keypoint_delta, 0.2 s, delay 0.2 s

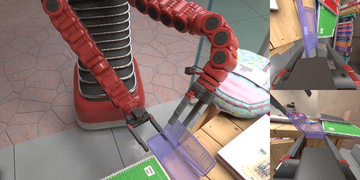R 73 770 456, 53 0 -85, -85 -1 -53, 70. L 143 669 470, -53 70 -47, -60 -70 -38, 80. Camera 766, 0 74 67, 100 0 0

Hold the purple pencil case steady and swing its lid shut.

R500500500496500497503500502 L463476446525504476530498478
